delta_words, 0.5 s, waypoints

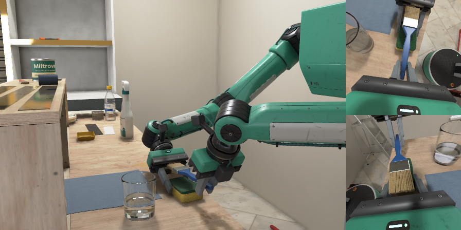R 18 333 805, 38 51 -77, -90 -1 -44, 55. L 73 295 694, -22 86 45, 89 0 45, 17. Camera 351, 0 17 99, 100 1 0

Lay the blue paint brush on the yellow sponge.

R right 0 close 2 L left 2 tipaway 0 close 17
